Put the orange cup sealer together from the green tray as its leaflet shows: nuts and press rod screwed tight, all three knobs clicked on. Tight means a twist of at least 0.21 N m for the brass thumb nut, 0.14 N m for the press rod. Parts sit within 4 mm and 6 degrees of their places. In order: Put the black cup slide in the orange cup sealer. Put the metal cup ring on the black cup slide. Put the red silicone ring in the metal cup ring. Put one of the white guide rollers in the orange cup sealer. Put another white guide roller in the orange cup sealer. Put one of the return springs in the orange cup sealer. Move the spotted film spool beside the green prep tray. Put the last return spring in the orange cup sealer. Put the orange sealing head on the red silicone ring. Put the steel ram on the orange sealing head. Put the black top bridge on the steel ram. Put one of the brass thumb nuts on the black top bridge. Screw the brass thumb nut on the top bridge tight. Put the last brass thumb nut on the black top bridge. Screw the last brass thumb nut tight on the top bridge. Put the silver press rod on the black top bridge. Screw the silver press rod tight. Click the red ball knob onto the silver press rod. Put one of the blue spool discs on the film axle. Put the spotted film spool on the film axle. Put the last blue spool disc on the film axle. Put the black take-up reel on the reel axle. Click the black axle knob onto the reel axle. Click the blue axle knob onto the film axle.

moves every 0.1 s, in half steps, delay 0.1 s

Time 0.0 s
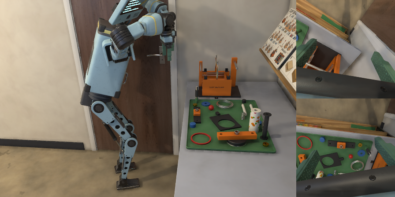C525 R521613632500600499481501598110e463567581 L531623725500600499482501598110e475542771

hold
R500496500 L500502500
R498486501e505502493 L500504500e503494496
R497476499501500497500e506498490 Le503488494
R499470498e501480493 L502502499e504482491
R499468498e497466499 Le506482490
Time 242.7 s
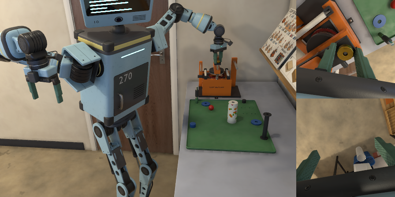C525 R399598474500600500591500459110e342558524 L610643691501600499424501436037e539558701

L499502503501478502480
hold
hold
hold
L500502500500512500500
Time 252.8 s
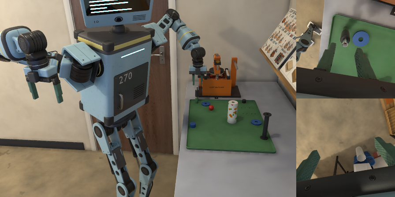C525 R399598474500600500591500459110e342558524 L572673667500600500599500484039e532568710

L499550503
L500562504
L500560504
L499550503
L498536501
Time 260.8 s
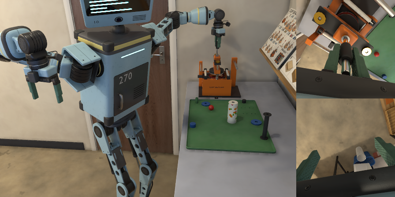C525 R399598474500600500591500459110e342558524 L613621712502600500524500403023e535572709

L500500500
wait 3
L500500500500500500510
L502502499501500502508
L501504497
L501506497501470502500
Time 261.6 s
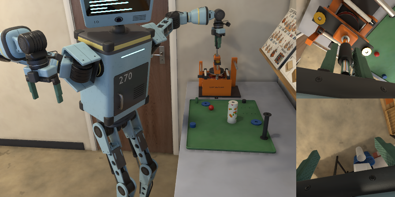C525 R399598474500600500591500459110e342558524 L613622712501600500524500403031e536572709

L500502500500422500500
L500500500500392500500
L500500500500384500500
L500500500502384499500
L500500500502384499500
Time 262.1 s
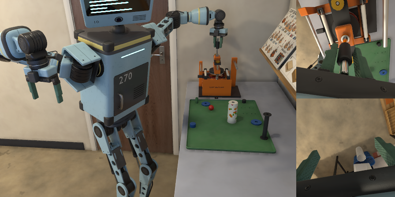C525 R399598474500600500591500459110e342558524 L613622712501600500587500452031e536571709

L500500500500382500500
L500500500499382498500
L500500500502382499500e499482494
L500500500500384500500
L500500500500384500500
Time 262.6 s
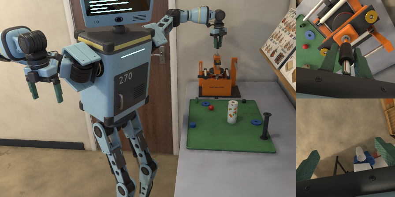C525 R399598474500600500591500459110e342558524 L613622711501600501582499557031e536568708

L498500501502382499500
L499500503502382499500
L500500500499384498500e501480493
L500500500499384498500
L500500500502382499500
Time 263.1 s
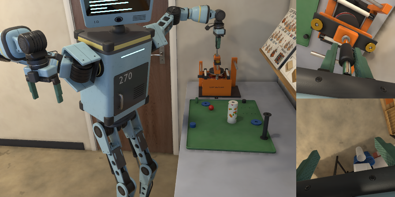C525 R399598474500600500591500459110e342558524 L613622712501600500486500599031e536563706

L500502500500382500500
L500500500499384498500e502478487
L498500501502384499500
L500500500502382499500
L500498500499382498500
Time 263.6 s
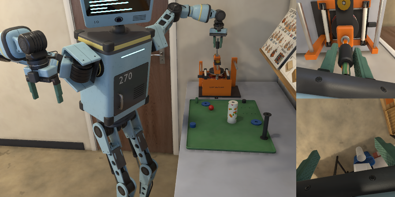C525 R399598474500600500591500459110e342558524 L613622712501600501402500521031e537557702

L498500501499384498500e507476483
L499500503500384500500
L500500500502382499500
L500500500502382499500
L500500500500384500500e511474474
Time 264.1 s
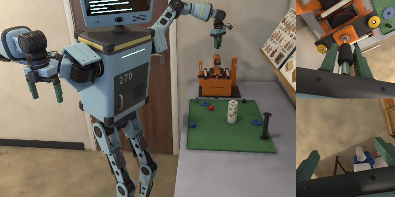C525 R399598474500600500591500459110e342558525 L613622712501600501429501429031e539552698

L500500500499414498500
L500498500502462499481
hold
L500500500500500500500
hold
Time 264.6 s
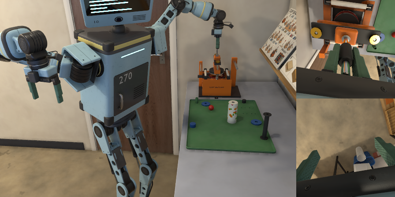C525 R399598474500600500591500459110e342558524 L613622712501600501472501404023e540548694

hold
L500500500500530500500
L500500500500574500500
L502500499498602501500
L501500497498608501500
L501500497498608501500e493520517
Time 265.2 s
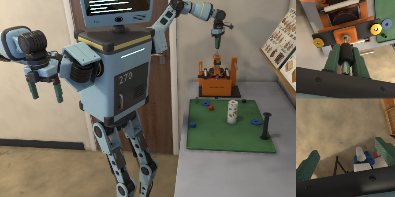C525 R399598474500600500591500459110e342558524 L613622712501600501432501427023e539551698

L501500497498610501500
L501500497498610501500
L501500497499610503500
L500500496499610503500
L498500496499610503500e498518510
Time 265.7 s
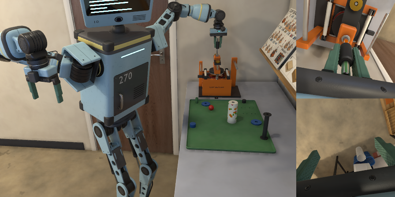C525 R399598474500600500591500459110e342558524 L613622712502600501402501521023e537557703

L498500496499610503500
L498500496499608503500
L498500496500608504500
L498500496500610504500
L498500496502610504500
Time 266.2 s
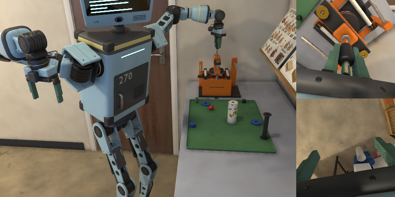C525 R399598474500600500591500459110e342558524 L613622712502600500468500595023e536563706

L499500498502610504500e504510503
L499500498502610504500
L499500498502610504500
L499500498502610504500
L499500498501610502500
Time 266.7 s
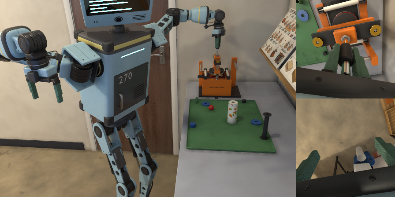C525 R399598474500600500591500459110e342558524 L613623712501600500566499575023e536567708

L499500498501608502500
L500500500501608502500
L502500499501610502500
L502500499503610501500
L502500499503610501500
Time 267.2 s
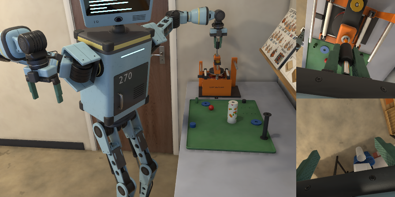C525 R399598474500600500591500459110e342558524 L613623712501600500598499482023e536570709

L502500499501610502500
L502500499503610501500
L504500498503608501500
L504498498501580502500
L504498498503536501500
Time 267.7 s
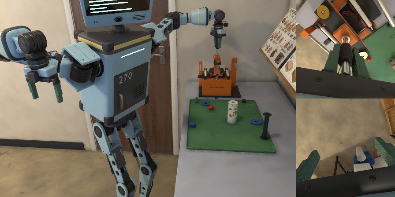C525 R399598474500600500591500459110e342558524 L613623712501600500535500406023e536573709

hold
hold
L502500499500500500500
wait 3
L500500500500500500500
hold
hold
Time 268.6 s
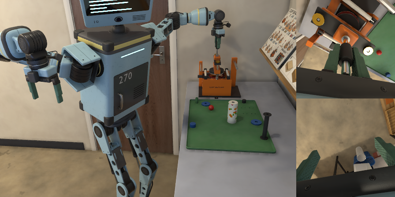C525 R399598474500600500591500459110e342558524 L613623712501600500519500402023e536573710

hold
L502500499500500500510
L502500499500500500508
L500500500500498500500
L500500500503468501500
L502500499503426501500
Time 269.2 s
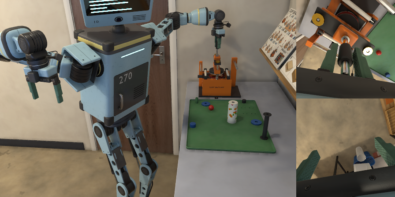C525 R399598474500600500591500459110e342558524 L613623712501600501528500404031e536573709

L501500497500402500500
L502498499499390498500
L500498500501384497500
L500500500502384499500
L500500500500384500500
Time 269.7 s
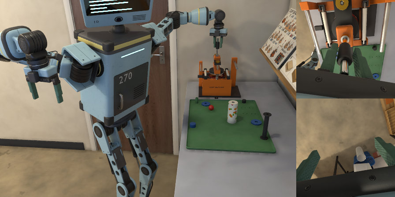C525 R399598474500600500591500459110e342558524 L613623712501600501593499464031e536571709

L500500500500382500500
L498500501500382500500
L498500501501382497500
L500500500501384497500
L500500500500384500500e503484494
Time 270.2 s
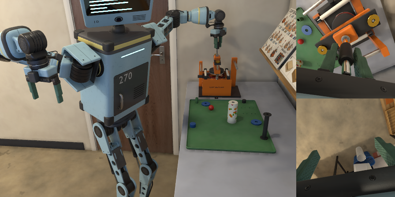C525 R399598474500600500591500459110e342558524 L613622712501600501574498567031e536569708

L500502500500382500500
L500500500500382500500
L500500500499384498500
L501500502501384497500
L498500501500382500500
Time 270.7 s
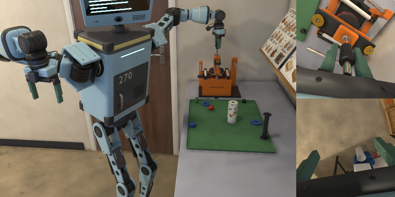C525 R399598474500600500591500459110e342558524 L613623712501600501473500596031e536565707

L500500500500382500500e503480489
L500500500502384499500
L500500500502384499500
L500500500499382498500
L498498501499382498500e502476487
